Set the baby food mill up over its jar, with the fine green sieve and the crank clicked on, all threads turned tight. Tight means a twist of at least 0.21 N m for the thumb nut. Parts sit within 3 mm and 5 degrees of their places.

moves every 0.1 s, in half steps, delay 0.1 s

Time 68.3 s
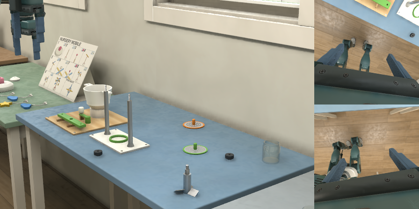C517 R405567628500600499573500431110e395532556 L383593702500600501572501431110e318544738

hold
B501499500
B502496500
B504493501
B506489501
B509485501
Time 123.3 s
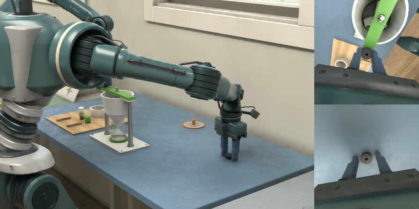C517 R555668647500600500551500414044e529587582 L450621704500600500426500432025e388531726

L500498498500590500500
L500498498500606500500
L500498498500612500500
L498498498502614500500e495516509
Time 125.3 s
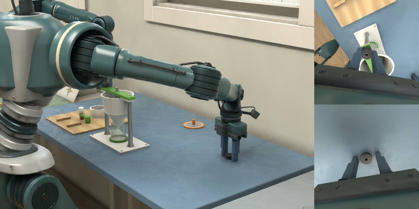C517 R555668647500600500551500414044e529587582 L450621703499600499599501490025e385552736

L499500504502614498500
L499500504502614498500e496506503
L498500502502616498500
L498500502502618500500
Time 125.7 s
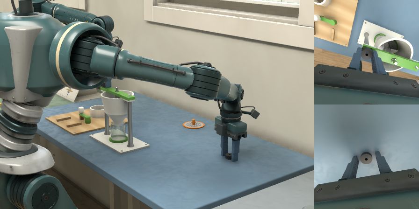C517 R555668647500600500551500414044e529587581 L450621703500600499561500420026e384555737

L498500502502618500500
L498500502502590500500
L498500502500546500500
hold
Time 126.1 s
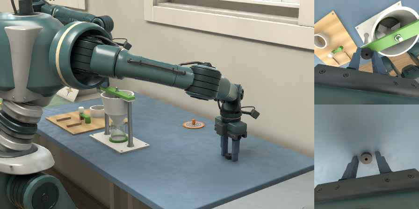C517 R555668647500600500551500414044e529587582 L450621703500600500487500401027e384557737

hold
hold
L500500500502502500519
hold
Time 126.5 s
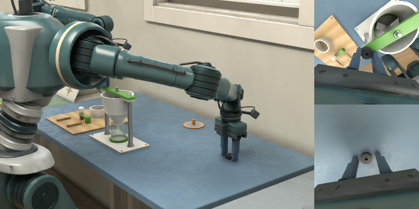C517 R555668647500600500551500414044e529587582 L450621703500600500481500402026e384557738

L500500500
hold
hold
hold
L500500500498488500500e502492498
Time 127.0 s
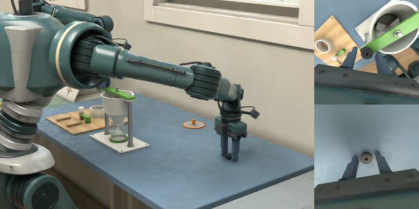C517 R555668647500600500551500414044e529587582 L450621704500600500481501402046e384557737

L500500500498466500500
L500500500500436500500
L500500498500408500500
L500500498500394500500
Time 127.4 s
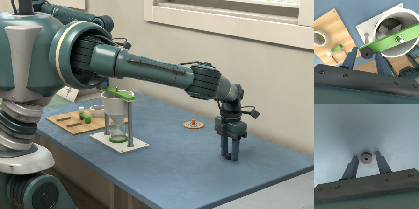C517 R555668647500600500551500414044e529587582 L450621704500600500506500400046e384556737

L500500500498388500500e501486496
L500500500498388500500
L500500500500388500500
L500500500500386500500
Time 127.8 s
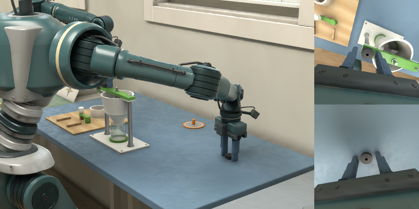C517 R555668647500600500551500414044e529587582 L450621704500600500576500435046e384554737

L500500500500386500500e501484496
L500500500498388500500
L500500500498388500500
L500500500500388500500e501484496
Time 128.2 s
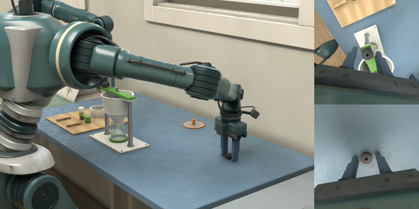C517 R555668647500600500551500414044e529587582 L450621703500600500599500514046e384551736

L500500500500388500500
L500500500500386500500
L500500500500386500500e501482494
L500500500500388500500
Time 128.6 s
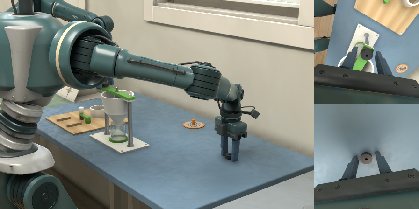C517 R555668647500600500551500414044e529587582 L450621703500600500556500583046e385548735

L500500500500388500500
L500500500498388500500e501480492
L500500500498388500500
L500498500500412500500
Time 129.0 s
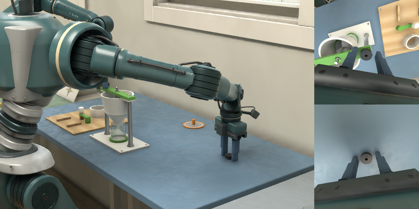C517 R555668647500600500551500414044e529587582 L450621703500600500476500597046e385544733

L500500500500456500500
hold
L500500500
hold
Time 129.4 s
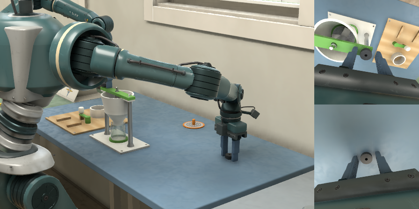C517 R555668647500600500551500414044e529587581 L450621703500600500440500580046e385542733

L500500500500500500460
L500500500500500500460
L500500500500500500460
hold
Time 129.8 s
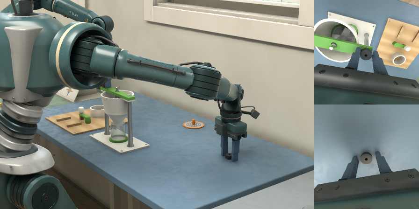C517 R555668647500600500551500414044e529587581 L450621703500600500440500580027e385542733

hold
hold
L500500502502512500500
L503500504502536500500
L503500504500566500500
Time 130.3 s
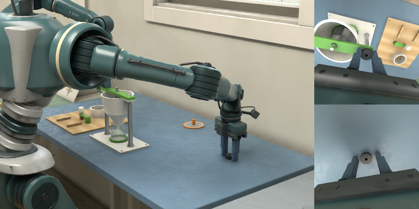C517 R555668647500600500551500414044e529587581 L450621703500600500444500583026e385542733

L500500502500590500500
L498500500500604500500e497514507
L498500500502608500500
L500500502502608500500
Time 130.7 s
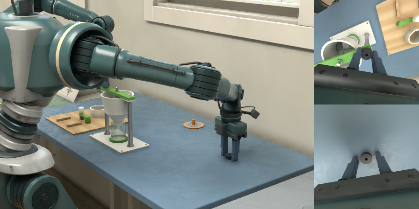C517 R555668647500600500551500414044e529587581 L451621703500600500506500600027e385546734

L500502502500610500500
L500502502500608500500e499512504
L500502502500606500500
L500500502502608500500
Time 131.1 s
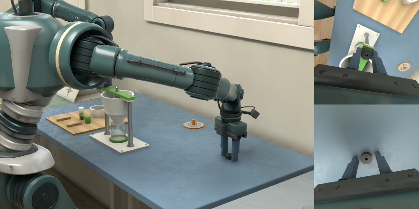C517 R555668647500600500551500414044e529587582 L450621703500600500575500566027e385549735

L500500502500610500500
L500500502500586500500
L502500500500544498500
hold
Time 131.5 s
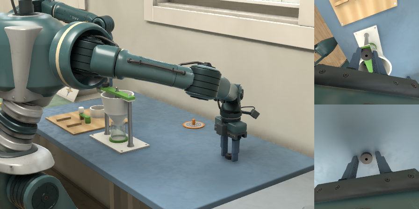C517 R555668647500600500551500414044e529587582 L450621704500600500600500506027e384552736

L500500498500504500500
hold
L500500498500520500500e502494498
L500500498500550500500
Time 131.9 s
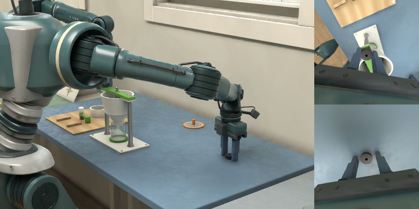C517 R555668647500600500551500414044e529587582 L451621704500600500600500502027e384552736

L500500500500572500500
L500500502500576500500
L500500502502560500500
L500500498502532500500
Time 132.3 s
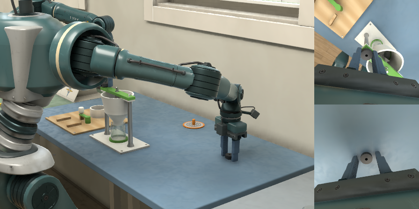C517 R555668647500600500551500414044e529587582 L451621704500600500590500456027e384553736

L500500498500512500500
hold
hold
R500500500500500500460 L498500498500502500513
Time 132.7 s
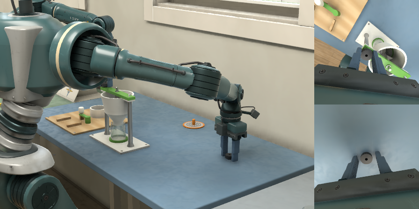C517 R555668647500600500551500414044e529587582 L451621704500600500586500449027e385554737

R500500500500500500460
R500500500500500500460 L500500500
R500500500500500500467
hold
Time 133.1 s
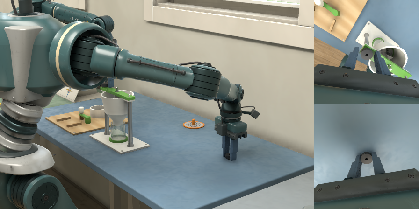C517 R555668647500600500551500414026e529587582 L451621704500600500585500448040e384554737

hold
R498490500 L500490500
R498470500 L500470502
R487448506500492500500 L505468521500488500500
R463432511500480500500 L512488553500468500500e488494502
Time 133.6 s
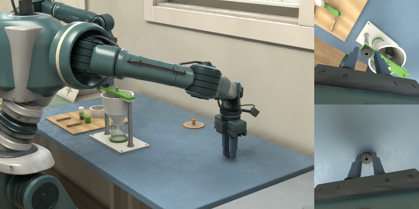C517 R555665647500600500551500414026e529586581 L451618704500600500585500448040e384553736

R440426519500468500500 L505524576500448500500e479508507
R423426523498460500500 L487556581500436500500e467524513
R411428527498454500500 L469578577500432500500e456538516
R407432530500452502500 L458588571500430498500e452540515
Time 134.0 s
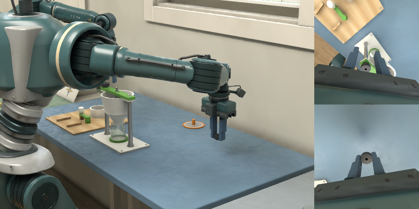C517 R543650650500600500569500427026e529580578 L451622718500600500598500480040e380554738

R405436530500450502500 L453594563500430500500e453536511
R403440530500450500500e505478532 L447594556500432500500
R403442530498450500500e506474540 L442590547500438500500e452542507
R402442532498448502500 L440582535502446500500e454544505
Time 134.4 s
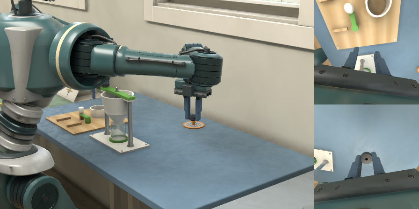C517 R523636656500600500590500457026e530576581 L441642731500600500595500531040e370563740

R399444531500448500500 L446568518500460500500
R399444531500448500500 L458542502500478500500
R399448531500448502500 L471524494500490500500
R400448533500448502500
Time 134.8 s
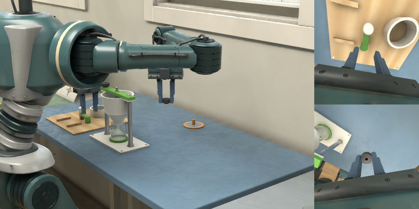C517 R501623663500600500600500495026e530571593 L429656736500600500581501558040e361570741

R403452530500450500500
R411458527500454500500
R426468523500462500500
R448482516500472500500
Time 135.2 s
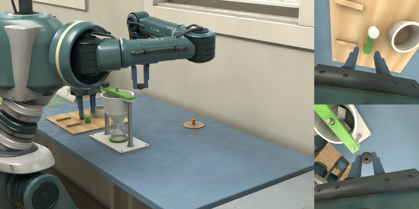C517 R481613669500600500595500531026e527566611 L428657735500600500580500560040e360570741

R469494511500484502500
hold
R496500501
R500500500500500500500
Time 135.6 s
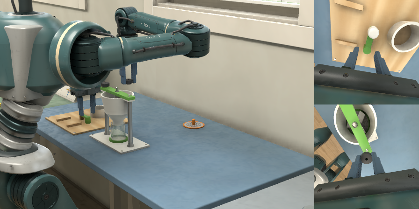C517 R473611671500600500590500544026e525565617 L428657735500600500580500560040e360570741

hold
R502508500 L500504500500500500493
R502520500500500502500 L502510500
R502528500 L502524500500502500500
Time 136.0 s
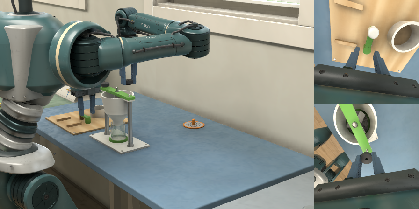C517 R473612671499600500590500544026e525566618 L428658735500600500580500560033e360570741

R502530502 L502540500
R500530502 L500540500
R500532500
R500526498500524500500 L500504500
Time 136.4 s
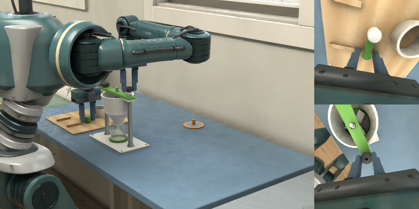C517 R473618671499600500590501545026e525569617 L428665735500600500581500559033e362574741

R502512500500568500500
R500504500500576500500e502494498 Le498500500
R500504500500542500500
hold
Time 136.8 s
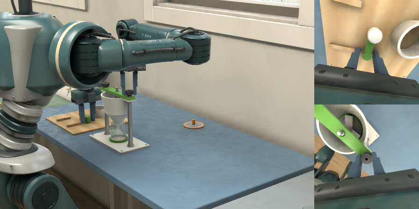C517 R473620671499600501600501507026e526570616 L428665735500600500581500559033e362574741

R500504500500502500500
hold
hold
R500504502500500500516
hold
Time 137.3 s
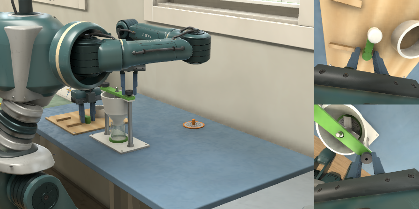C517 R473620671499600501600501505026e526570616 L428665735500600500581500559033e362574741

hold
hold
R505498491
R515496480500500498500
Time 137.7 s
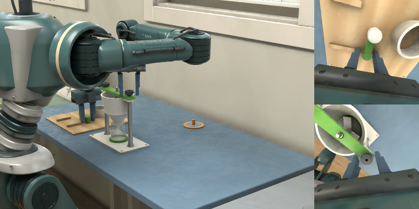C517 R473621671499600501600501505042e526570617 L428665735500600500581500559033e362574741

R516494484
R507496505
R501498524
R503500532
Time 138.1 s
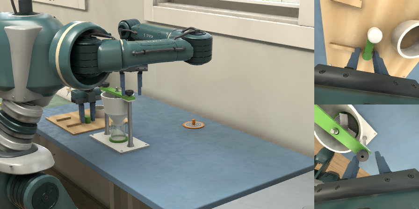C517 R475620670499600500600501505042e527570614 L428665735500600500581500559033e362574741

R509500531
R516500526
R527500522
R536498513
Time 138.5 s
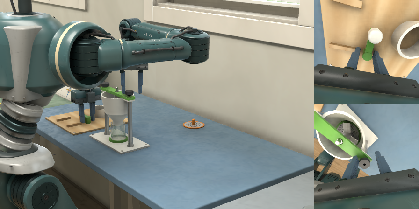C517 R476620676498600500600501506044e525570618 L428665735500600500581500559033e362574741

R540498498
R534498485498500498500
R523498476
R512500468
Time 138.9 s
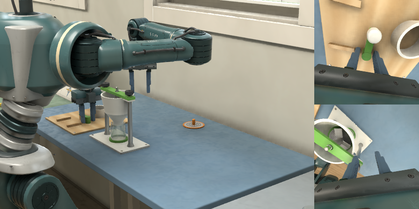C517 R483620676500600501600500504042e526570615 L428665735500600500581500559033e362574741

R501500465
R497500466
R493500469
R486500472
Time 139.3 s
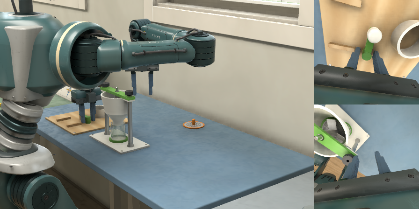C517 R484620670500600501600500504041e528570609 L428665735500600500581500559033e362574741

R477500479
R470500490
R467500499
R469500507
